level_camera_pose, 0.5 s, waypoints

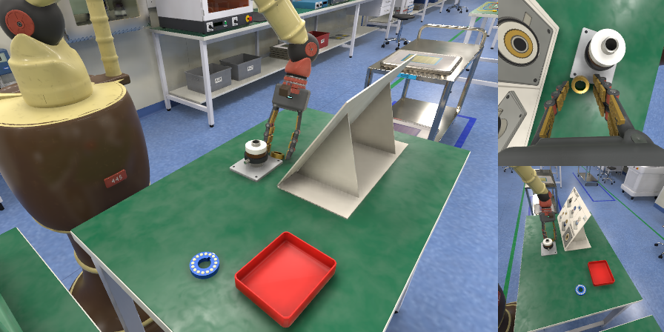R 71 456 780, -24 93 -29, -92 -12 39, 54. Camera 486, -2 55 84, 100 3 0
R518614445476593471408488539054

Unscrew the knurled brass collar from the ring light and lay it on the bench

R518614445476592471408488538027
